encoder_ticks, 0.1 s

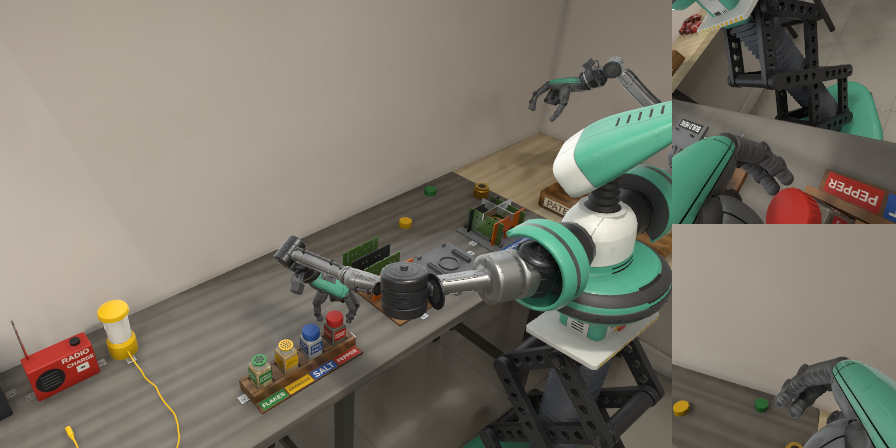R joints -11 90 53 105 107 -75 31, 446 -358 417, 14 45 -88, 99 -5 13, 60, tips 16 9 125, 24 84 125, 6 84 125, -10 41 66, -22 39 59. L joints 104 73 -111 68 124 -104 -132, 394 481 103, 1 0 -100, 59 81 1, 57, tips 15 -11 124, 24 -83 126, 6 -83 125, -10 -40 62, -22 -39 56. Torso joints 281. Base. Camera -489 1158 1130, 66 -51 -56, -61 -79 0
1927,3075,2655,3245,3262,1196,2396,60,16,9,125,24,84,125,6,84,125,-10,41,66,-22,39,59,3226,2875,784,2816,3464,864,547,57,15,-11,124,24,-83,126,6,-83,125,-10,-40,62,-22,-39,56,281,0,0,2048

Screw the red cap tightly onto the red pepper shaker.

1927,3075,2655,3245,3262,1196,2395,60,15,9,125,24,84,125,6,84,125,-10,41,66,-21,39,59,3219,2990,822,2900,3516,1018,834,56,15,-11,124,24,-82,126,6,-83,125,-10,-40,65,-21,-39,59,281,0,0,2048
